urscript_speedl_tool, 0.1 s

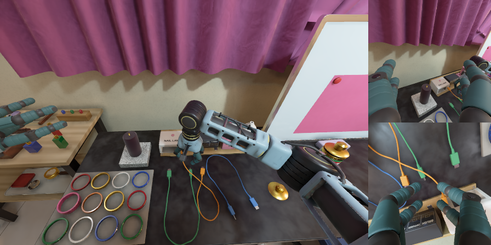R 18 472 335, -3 100 6, -95 -5 31, 26, tips 19 -21 131, 19 21 131, -19 21 131, -19 -21 131. L -326 198 260, 51 7 86, 85 -16 -50, 112, tips 19 66 131, 19 -66 131, -19 -66 131, -19 66 131. Base. Camera 557, 0 66 75, 100 0 0

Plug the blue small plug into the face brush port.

speedl(in_tool([0.021, -0.100, -0.010, -0.19, -0.10, 1.37]), a=5) # right
rq_move(195) # right
set_thumb([0.000, 0.000, 0.000]) # right
set_index([0.000, 0.000, 0.000]) # right
set_middle([0.000, 0.000, 0.000]) # right
set_ring([0.000, 0.000, 0.000]) # right
speedl(in_tool([0.000, 0.000, 0.000, 0.00, 0.00, 0.00]), a=5) # left
rq_move(0) # left
set_thumb([0.000, 0.000, 0.000]) # left
set_index([0.000, 0.000, 0.000]) # left
set_middle([0.000, 0.000, 0.000]) # left
set_ring([0.000, 0.000, 0.000]) # left
set_base([0.000, 0.000, 0.00])
